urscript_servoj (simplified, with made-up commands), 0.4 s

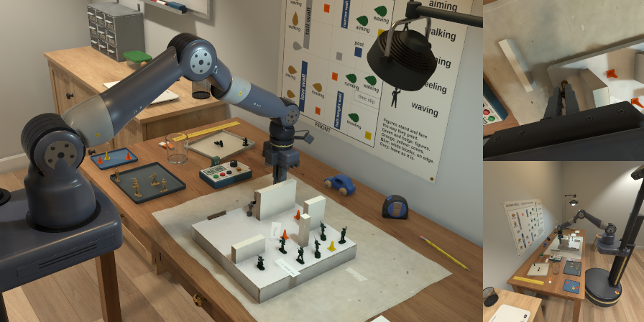R joints 5 71 48 0 61 -3, 669 -54 101, -1 -1 -100, -2 -100 1, 9. Torso joints 566. Base. Camera -244 -1059 861, 54 71 -45, 80 -60 2
servoj([0.0859, 1.2419, 0.8444, -0.0083, 1.0665, -0.0582])
rq_move(234)
set_torso([0.566])
set_base([0.000, 0.000, 0.0000])

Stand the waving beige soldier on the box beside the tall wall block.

servoj([0.0925, 1.2798, 0.8334, -0.0067, 1.0311, -0.0815])
rq_move(233)
set_base([0.000, 0.000, -0.0001])
